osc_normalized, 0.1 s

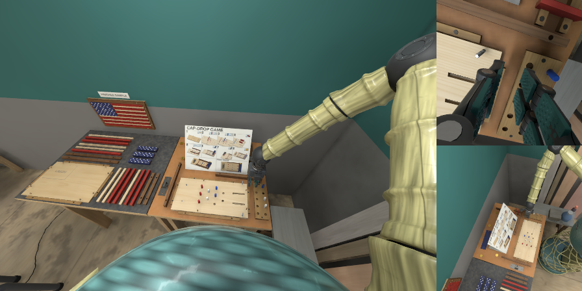R 584 -113 942, 0 1 -100, 6 -100 -1, 26. Base. Camera 130 12 1684, 69 11 -72, 16 -99 0

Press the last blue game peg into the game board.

[0.042, -0.109, -0.014, 0.000, 0.000, 0.000, 0.54, 0.000, 0.000, 0.000]
